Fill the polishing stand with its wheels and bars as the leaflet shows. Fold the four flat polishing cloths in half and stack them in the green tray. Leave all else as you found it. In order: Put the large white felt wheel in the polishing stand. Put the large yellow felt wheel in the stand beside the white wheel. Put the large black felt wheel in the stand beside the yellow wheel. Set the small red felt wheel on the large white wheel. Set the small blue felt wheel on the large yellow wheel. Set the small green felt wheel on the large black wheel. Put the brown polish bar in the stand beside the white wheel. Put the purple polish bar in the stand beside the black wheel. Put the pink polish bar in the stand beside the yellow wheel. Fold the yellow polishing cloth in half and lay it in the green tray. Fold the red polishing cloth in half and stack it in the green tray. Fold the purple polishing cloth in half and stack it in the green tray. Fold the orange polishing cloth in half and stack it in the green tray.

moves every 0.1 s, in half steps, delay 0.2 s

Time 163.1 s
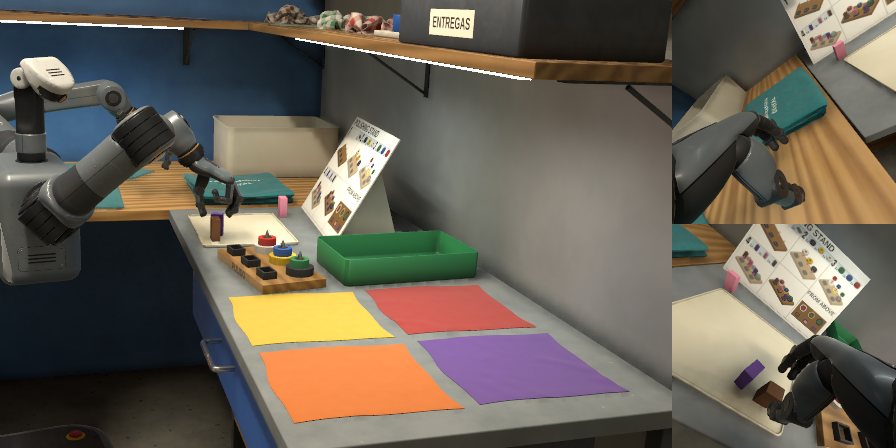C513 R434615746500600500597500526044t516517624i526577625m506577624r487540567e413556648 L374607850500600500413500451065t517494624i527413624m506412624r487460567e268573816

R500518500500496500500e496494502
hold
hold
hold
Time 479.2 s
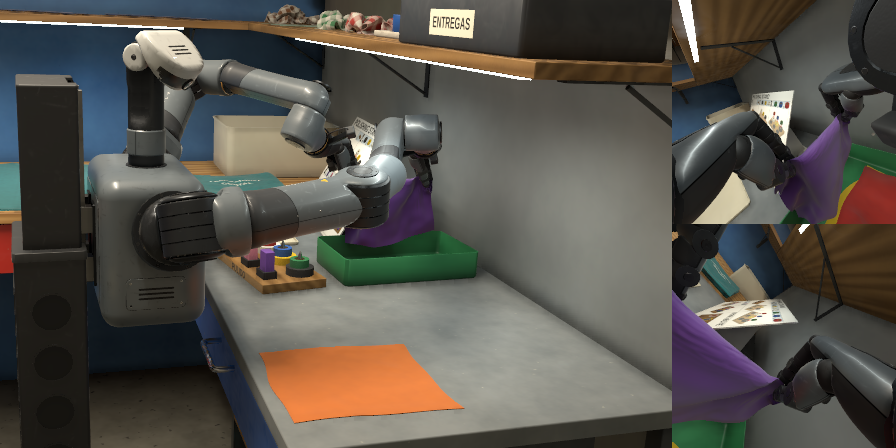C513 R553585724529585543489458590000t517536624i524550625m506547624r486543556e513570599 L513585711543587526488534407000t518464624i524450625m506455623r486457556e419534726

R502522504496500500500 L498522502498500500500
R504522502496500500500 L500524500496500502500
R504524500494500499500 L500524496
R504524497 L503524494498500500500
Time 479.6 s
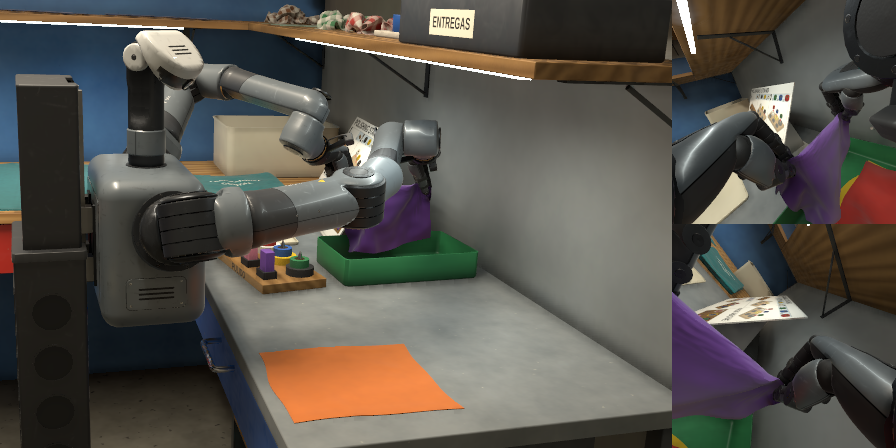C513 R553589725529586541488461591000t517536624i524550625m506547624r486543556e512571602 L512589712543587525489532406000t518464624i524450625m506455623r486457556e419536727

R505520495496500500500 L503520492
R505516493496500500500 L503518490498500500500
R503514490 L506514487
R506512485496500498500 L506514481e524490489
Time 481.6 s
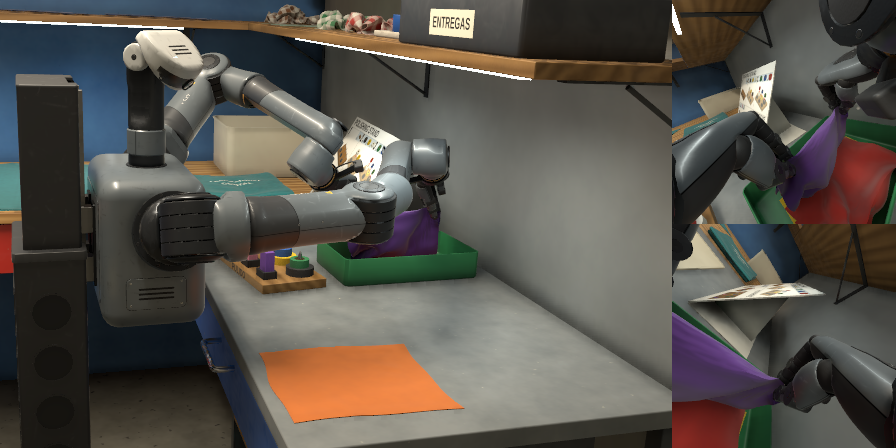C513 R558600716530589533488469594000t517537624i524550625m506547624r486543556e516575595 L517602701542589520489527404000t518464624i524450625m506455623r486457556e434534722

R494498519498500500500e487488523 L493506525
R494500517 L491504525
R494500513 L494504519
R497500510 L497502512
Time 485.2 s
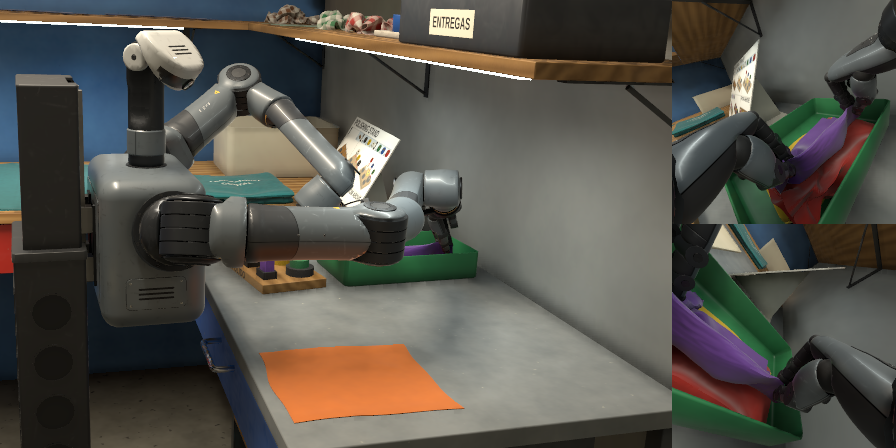C513 R564617701531591528489474596000t517537624i524550625m506547624r486543556e520581583 L522619694542588521488528405000t518464624i524450625m506455623r486457556e450539717

hold
hold
hold
Rt504531486i499484493m500488492r500500501
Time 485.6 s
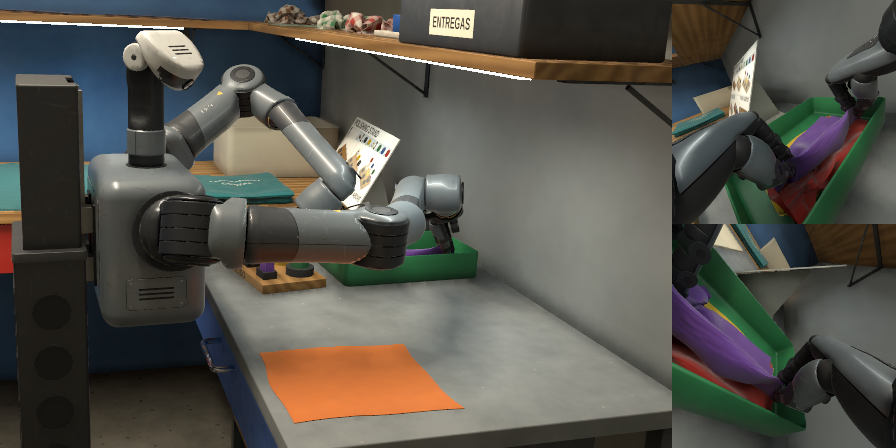C513 R565618699531591528489475596000t517537624i524550625m506547624r486543556e520582581 L522620692542588522488529405000t518464624i524450625m506455623r486457556e452539715

R500498504t502515494i500499499m500501497r500499504
R497496506t501497499i501511500m500515501r500497507
R497496506t500489500i501516500m500518501r500499506
R498498504t500486501i502516499m500518501r500500506
R500498502t500489501i501510500m500510500r500500505
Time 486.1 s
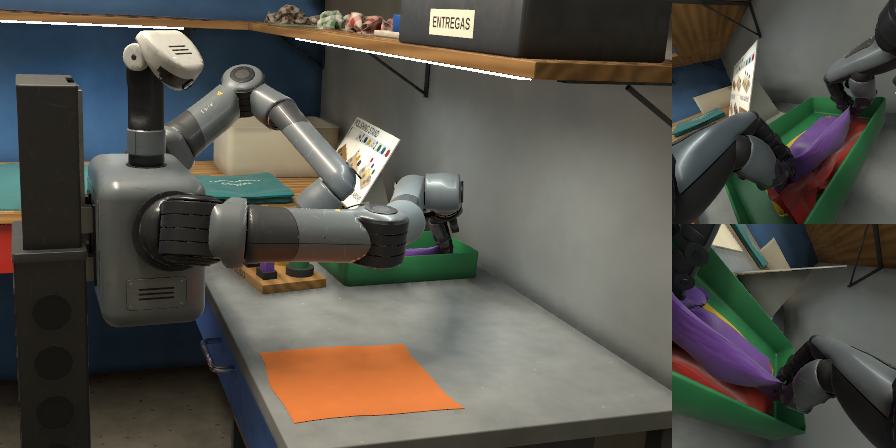C513 R564618700531591528489474596000t517538623i524554625m506552624r487541560e520582582 L522620692542588522488529405000t518464624i524450625m506455623r486457556e452539715

R500498502t500496500i500503500m500503500
Ri500499500
R500494500t500501500m500499500
R500488498
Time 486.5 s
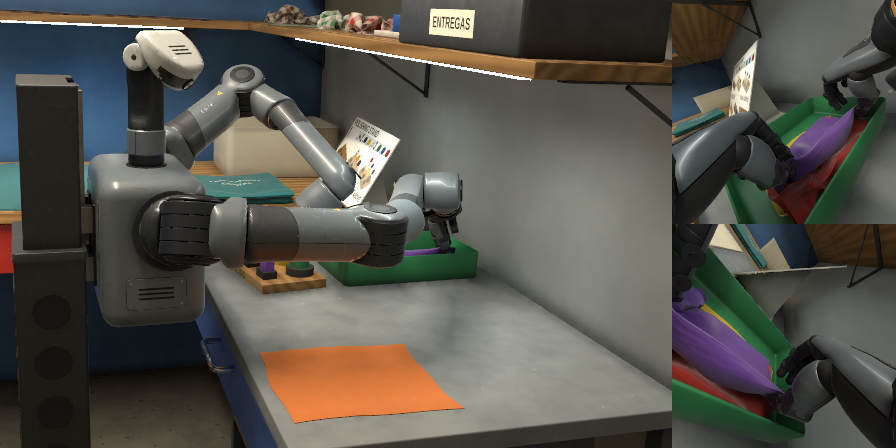C513 R564617701531591528489475596026t517526624i525568625m506568625r487540567e520582582 L522620692542588522488529405000t518464624i524450625m506455623r486457556e452539715

R500484498
R498482498
R498478496
R499476494
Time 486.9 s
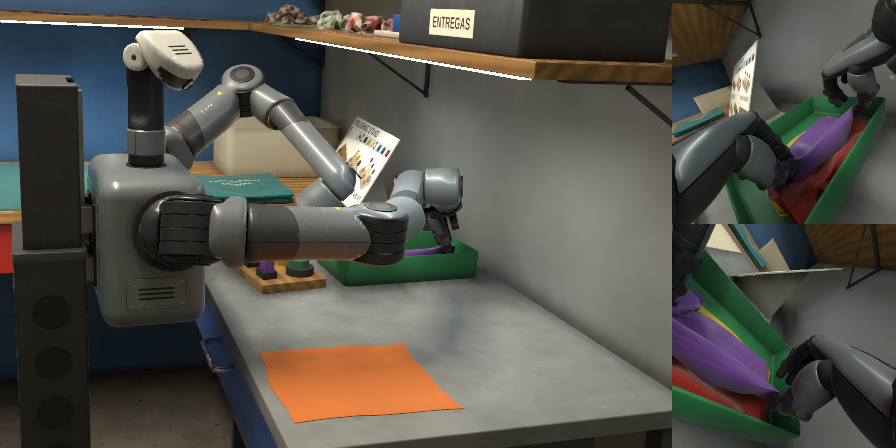C513 R564615701531591528489475596024t517526624i525567625m506567625r487540567e520581582 L522620692542588522488529405000t518464624i524450625m506455623r486457556e452539715

R499474492502500502500
R497474490
R498474484500502502500
R497474477498504504500
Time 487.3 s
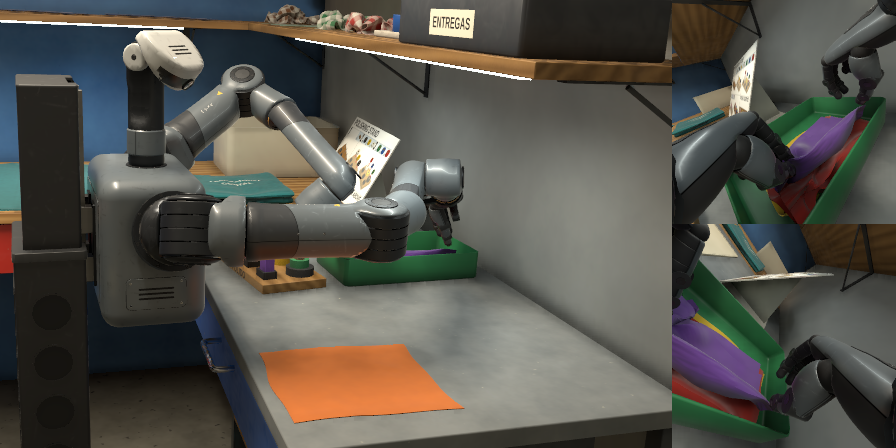C513 R564609699531591528489474596024t517526624i525567625m506567625r487540567e520579581 L522620692542588522488529405000t518464624i524450625m506455623r486457556e452539715

R495474471497504506500e503480474
R498474468497504506500
R496476465497506506500
R496478463497506506500 L500500498
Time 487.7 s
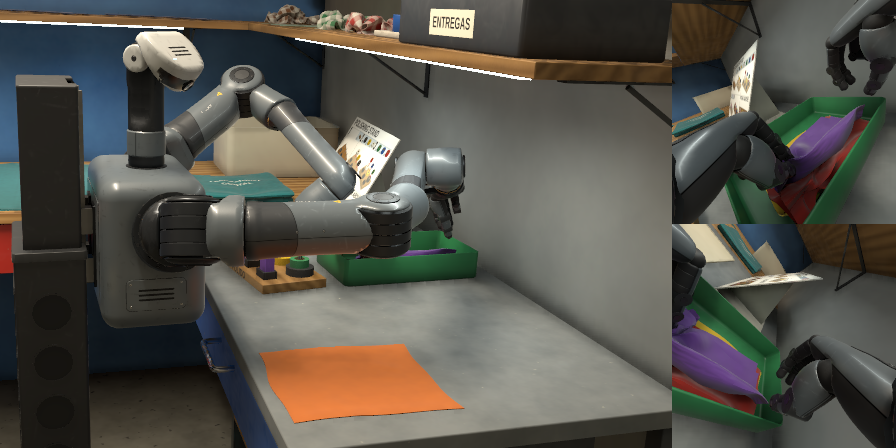C513 R563604694529592526492475596024t517526624i525567625m506567625r487540567e521576576 L522620692542588522488529405000t518464624i524450625m506455623r486457556e452540715

R497480461499508506500
R497484461499508506500
R497484457499508506500
R497484455499510506500
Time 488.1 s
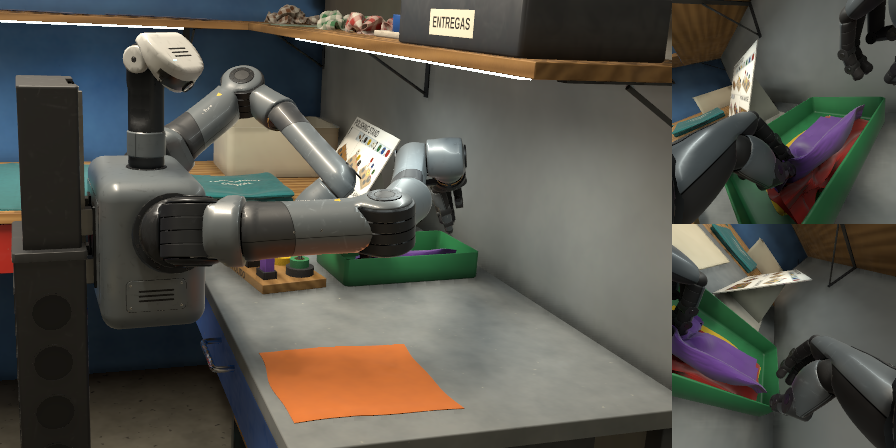C513 R563600686526593524499476597024t517526624i525567625m506567625r487540567e521573569 L522620692542588522488529405000t518464624i524450625m506455623r486457556e452540715

R497484453499510506500
R496486451499510506500 L500500500500498500500
R496486447499512508500e494486453 L500500500500494502500
R497486443499512508500e492482453 L500498498500488504500
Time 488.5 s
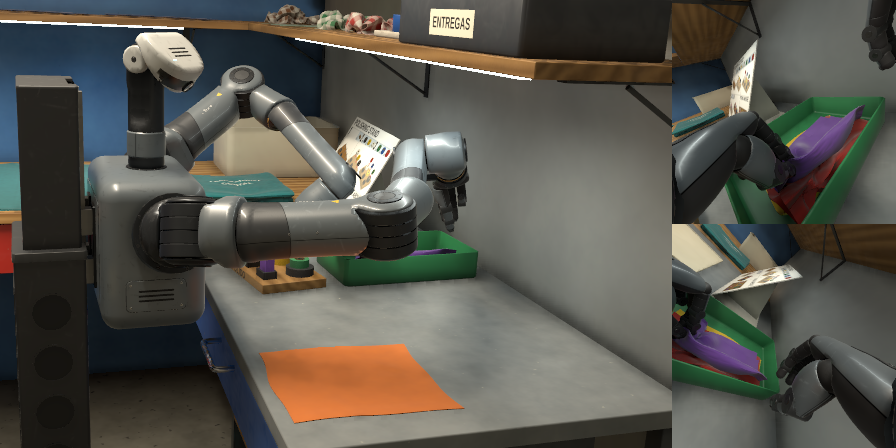C513 R562596676524595522506476597024t517526624i525567625m506567625r487540567e521572560 L522620692542588522488529405000t518464624i524450625m506455623r486457556e452540715

R497486439499514506500 L500498498499482508500
R497488437499514506500 L500498496499478512500
R499488437499514506500 L502496496499476512500
R498488435499516508500 L502498496499474510500
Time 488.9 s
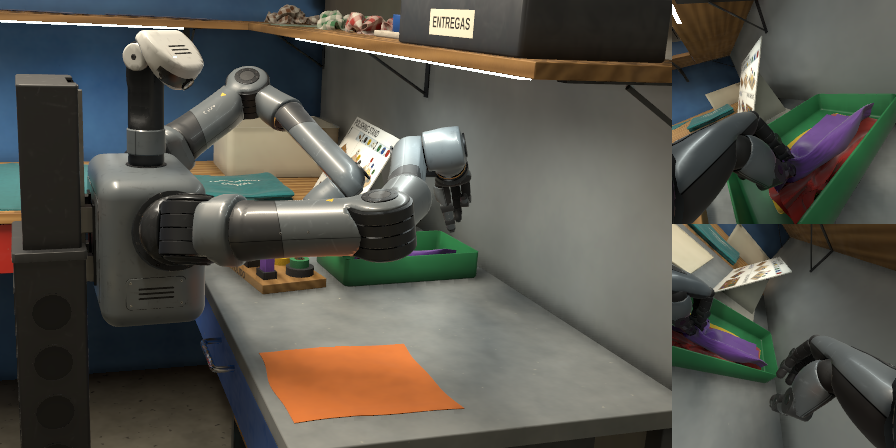C513 R561593663522596519517477596024t517526624i525567625m506567625r487540567e519569549 L522620692535590525497528404000t518464624i524450625m506455623r486457556e455540713

R498490431499518508500 L502498498499474512500
R497490427501518506500 L502498498497476512500e521498474
R497490425501518506500 L502498496497476512500e518490468
R497492421501518508500 L500498496497476510500e518488466
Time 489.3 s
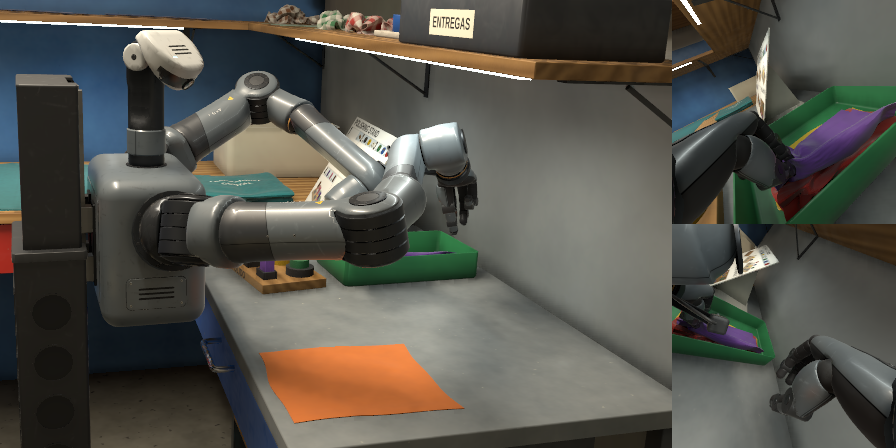C513 R561591648519597517530478593024t517526624i525567625m506567625r487540567e515567537 L522620692522593529513527405000t518464624i524450625m506455623r486457556e460542709

R499494423501518508500 L500498498497476510500e516490468
R499496427501518506500 L502498498495476509500e516492470
R497498439502514504500 L502498500495480507500
R497498453502510504500 L502498500497488506500e506496485
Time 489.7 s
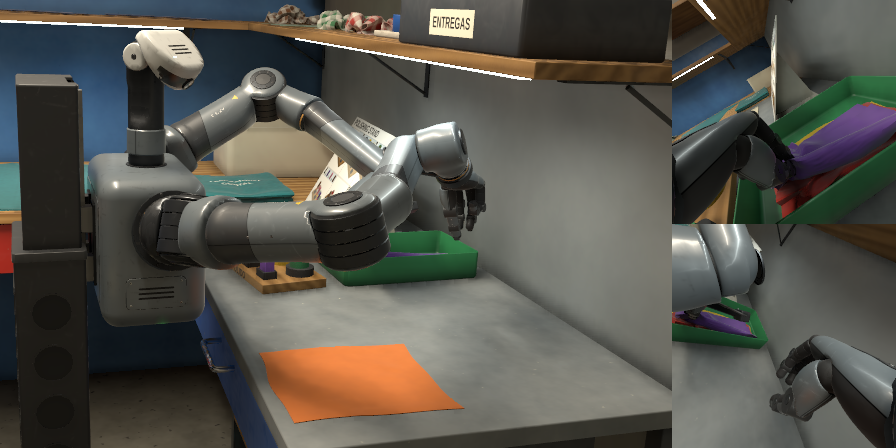C513 R561590631516597516544478587024t517526624i525567625m506567625r487540567e507565524 L522620691509595530528526408000t518464624i524450625m506455623r486457556e464540702

R499498476500506504500 L500500500
hold
hold
hold
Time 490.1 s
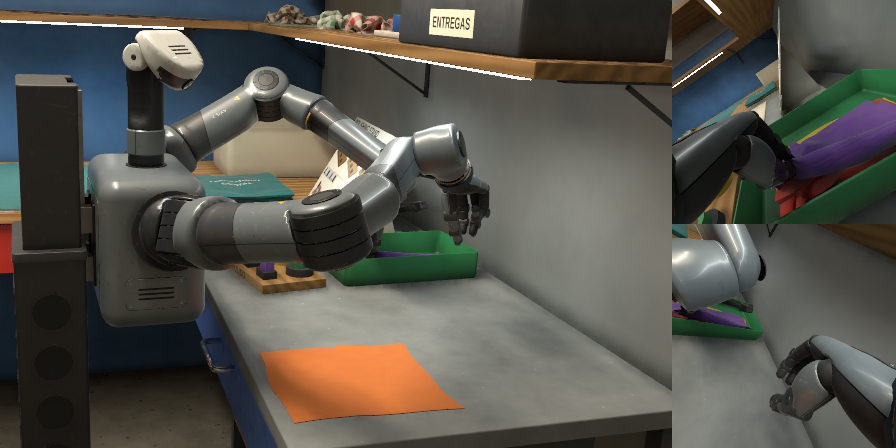C513 R560589623515598515550479584024t517526624i525567625m506567625r487540567e501563516 L522619691504596529534526410000t518464624i524450625m506455623r486457556e466539699

hold
Rt500498500i500502500m500502500 L500500498502498500500m500512492
Rt500492500i501508500m500508500 L500500498506498503500t501479492i499508497m500501497r500501502
Rt500488500i501512500m500511500 L500500498508500503500t499503499i501488501m500481502r500501505
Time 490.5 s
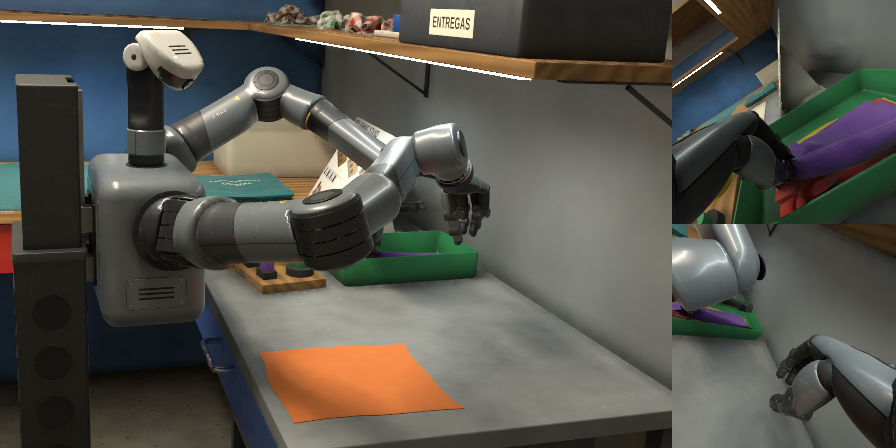C513 R560589623515598515550479584024t517526624i525567625m506567625r487540567e501563517 L522619691504596529534526409000t518464624i524450625m506455623r486457556e466539699

L500500496510500503500t498521500i503473500m500470502r500502509
Rm500505500 L500500496510500503500t498525501i503473499m500472502r500501508e511500477
Ri500501500 L500502496510500503500t499521501i502480499m500480500
L500500496508500503500t500508500i501492499e509494473
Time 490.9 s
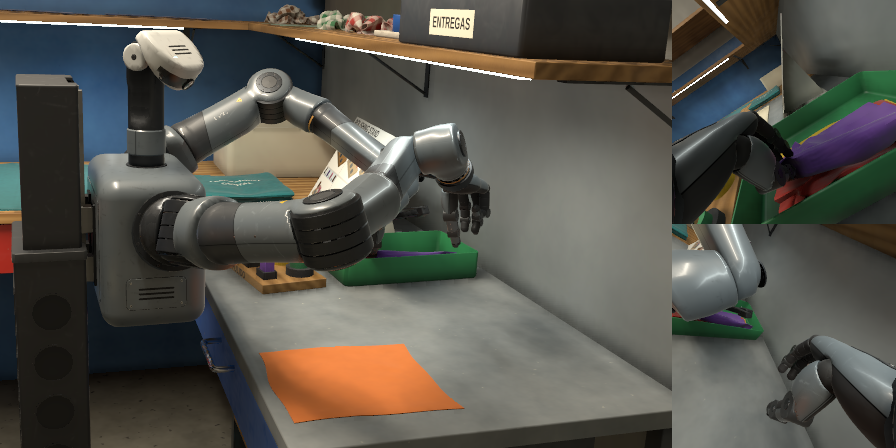C513 R560589623515598515550480584046t517516624i526578625m506578625r487540567e501563517 L522619690502594535534532412022t517472624i525434626m506434625r487459563e468540696

R500500498 L502498498506500503500i500499500m500496500r500500501e505490474
R499500492500502500500 L502492498
R500500486500504500500 L500486496
R501500478500506500500 L501476494
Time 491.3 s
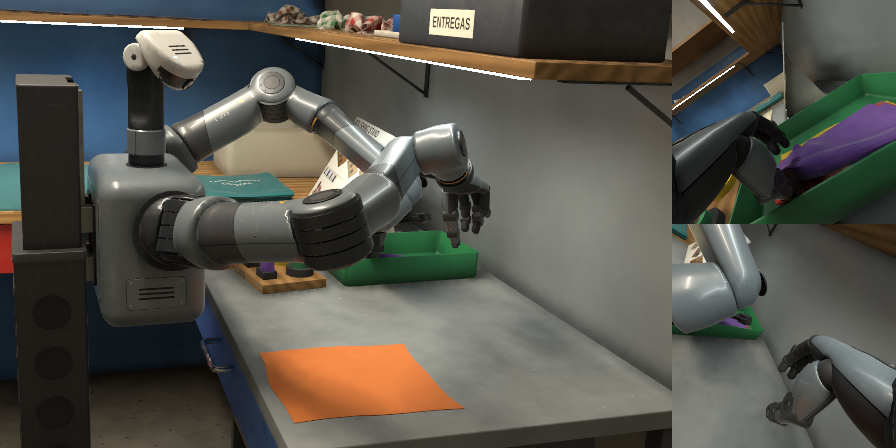C513 R560589623515598515550480584048t517514624i526579625m506579625r487540567e501563517 L522619690499592539533537413048t517486624i526421625m506421625r487459566e470538691

R499500472498508502500 L501470492500502500500
R500500468498508502500 L501468488
R500502468500508502500 L504466484500504500500
R500502466500510502500 L504462480498508500500e486472484
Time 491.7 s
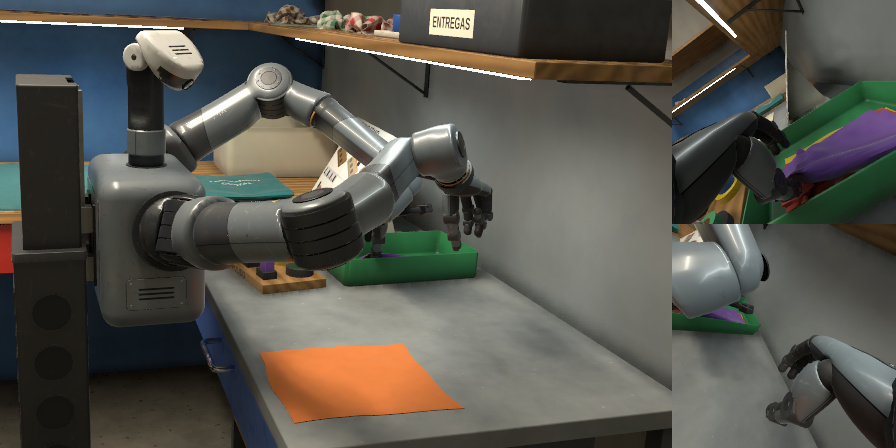C513 R560589618515598514555481581048t517514624i526579625m506579625r487540567e498562514 L522614688500592539532537413048t517486624i526421625m506421625r487459567e469536690

R500502466498510502500 L505460478496512500500e479462477
R498502466498508502500 L503460474494516499500e478466485
R498504466498508502500 L506462470492518501500e480474496
R500504466500510502500 L506470468490518503500
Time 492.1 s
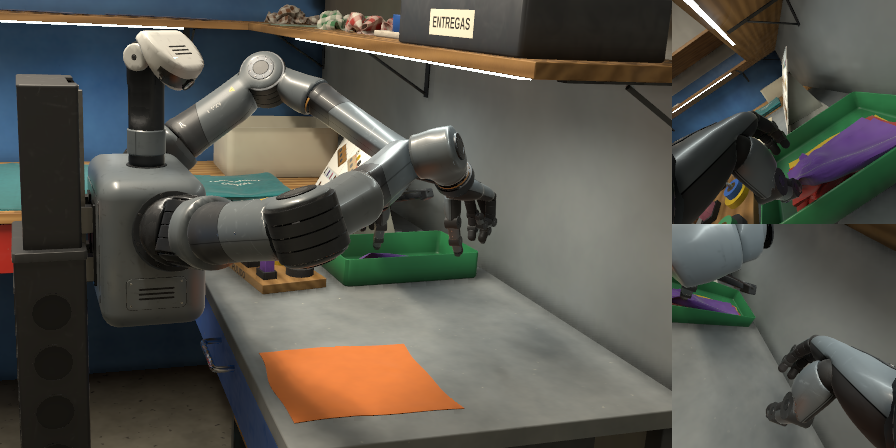C513 R561590610514598512560482578048t517514624i526579625m506579625r487540567e493561510 L524606684503593537526535410048t517486624i526421625m506421625r487459567e466530687

R500504466500510502500 L506476466492520501500
R500504468498508502500 L508484465494520501500
R500504468498508502500 L508488463494520501500
R500506466500510502500 L509494461494522501500
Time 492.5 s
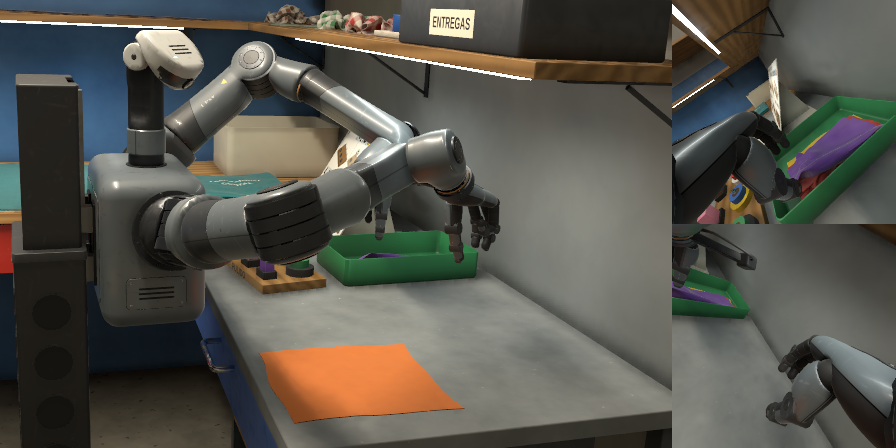C513 R561591603514598510566483573048t517514624i526579625m506579625r487540567e487559507 L525600677507595531513530405048t517486624i526421625m506421625r487459567e462526686

R500506466500510502500 L509496457494524501500
R500506468498508502500 L510496453494524501500
R500506468498508502500 L512494451494524501500
R500506466500510502500 L512496449496526503500
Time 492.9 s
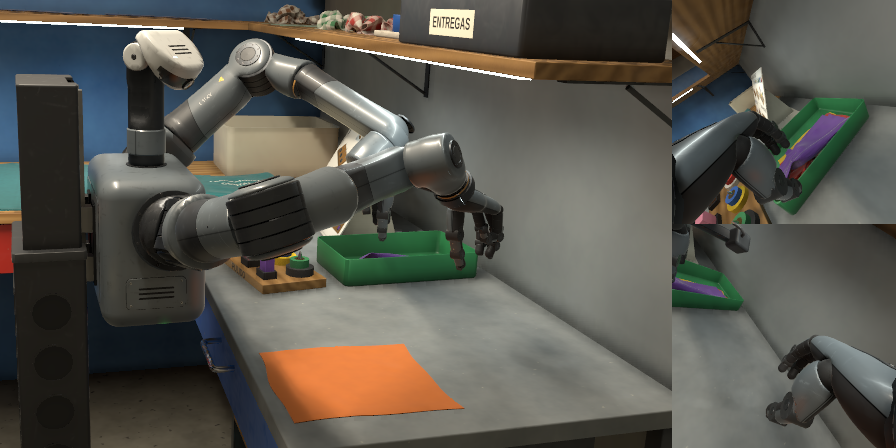C513 R561592596513599509570484569048t517514624i526579625m506579625r487540567e482557504 L527598669510596526498526403048t517486624i526421625m506421625r487459567e461524685

R500506466500510502500 L513496445496526503500
R500506468500510502500 L513496445496526502500
R500506468498510502500 L515496445496528502500
R500506468498508502500 L513496445496528503500e500496482
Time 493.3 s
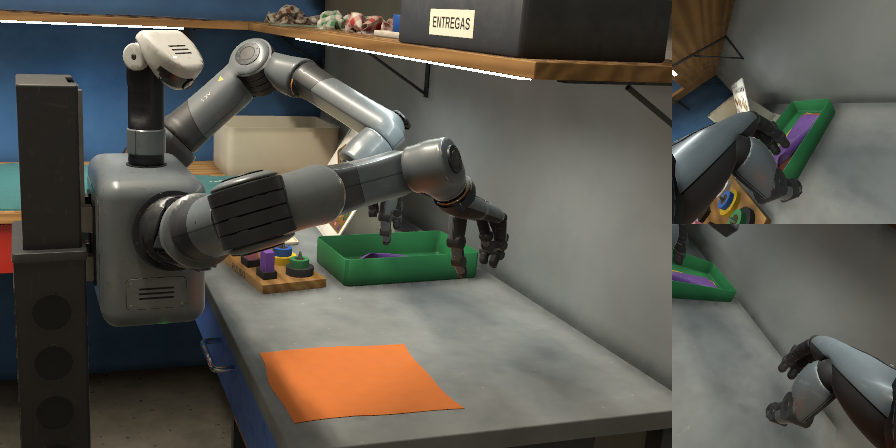C513 R561594588512599507576486563048t517514624i526579625m506579625r487540567e477555502 L531597656512597519477522405048t517486624i526421625m506421625r487459567e462524682

R500506468500508502500 L513498445496526503500
R500506466500510502500 L513498445496526502500
R500508466500510502500 L512498447496526503500e511510495
R500508468500510502500 L514500449496526503500e513512495
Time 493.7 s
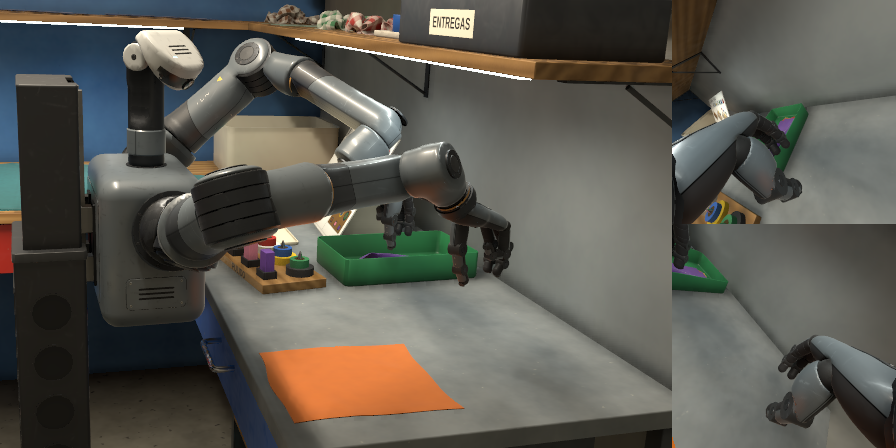C513 R561595581512599506580487558048t517514624i526579625m506579625r487540567e472554501 L534597643513598514458518411048t517486624i526421625m506421625r487459567e462524678

R500508470498510502500 L514500449498526504500e511510489
R500508468498508502500 L512502449498524504500
R500510468500508502500 L512502451498524502500
R500510468500510502500 L512504451498524502500
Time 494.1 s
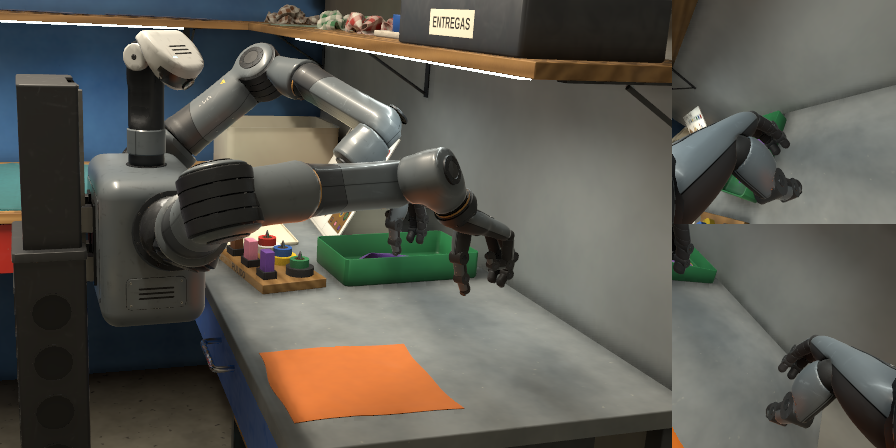C513 R561597573511599504585489552048t517514624i526579625m506579625r487540567e467552500 L537597632512599510441515421048t517486624i526421625m506421625r487459567e465526676

R498510468500510502500 L514506451498524504500
R498510468500510502500 L512510451498524504500
R500512468500510502500e484502496 L512510453498524504500
R500512470500510502500 L512512451498524504500
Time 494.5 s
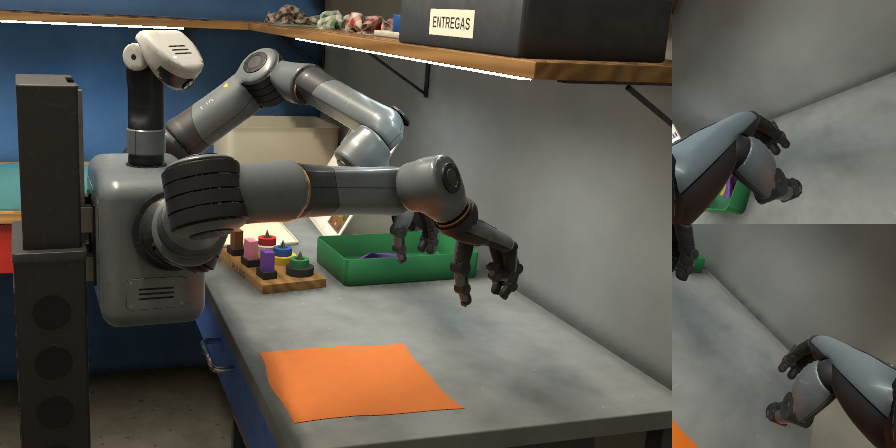C513 R561599567510599504588490547048t517514624i526579625m506579625r487540567e463550500 L540598622511599506429513431048t517486624i526421625m506421625r487459567e467528673

R500512470500508502500 L514512451500522502500
R500514468498510502500 L514514451500522502500
R500512468498510502500 L512514451500522504500
R500514470500510502500 L512516453500522504500
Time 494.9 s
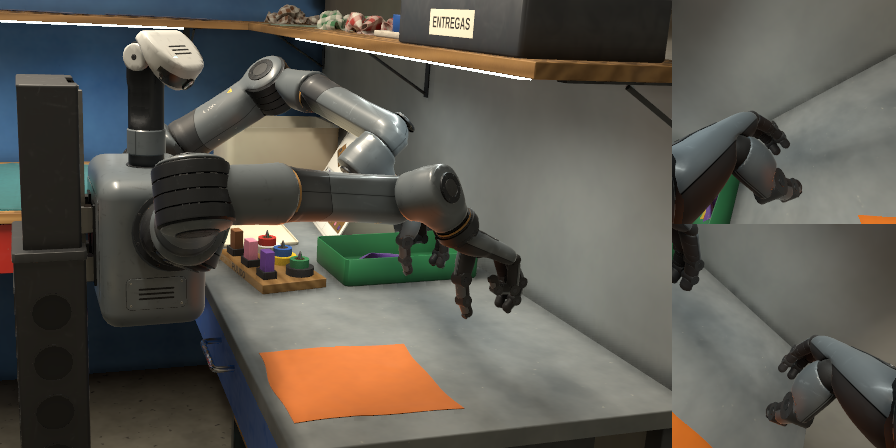C513 R561602559508600503591491540048t517514624i526579625m506579625r487540567e459550499 L543601610509599504416510446048t517486624i526421625m506421625r487459567e470532669

R500514470500510502500 L512516453500522502500
R499512472500508502500 L511516457500522502500
R499510474500508502500 L511514461500518502500
R498510480500506500500 L508512471498514502500
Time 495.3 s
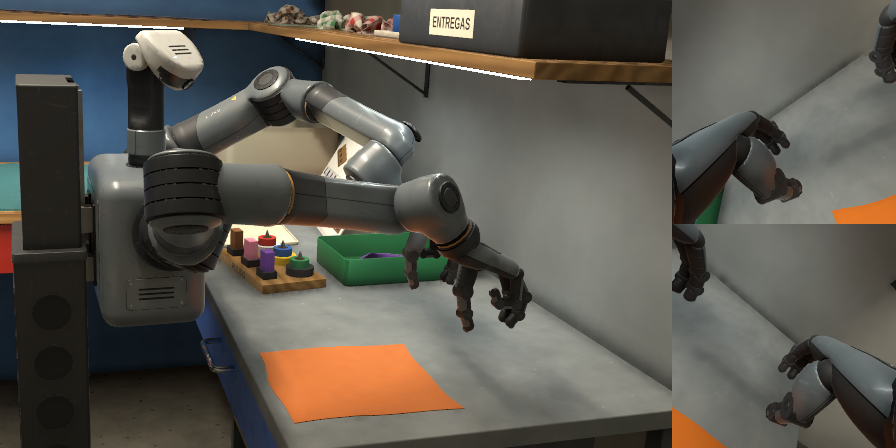C513 R561605552507600502594493533048t517514624i526579625m506579625r487540567e456549499 L546604600507600503408507461048t517486624i526421625m506421625r487459567e473536664

R500508486500504500500 L505510478498510500500
L503504490500506500500
hold
hold
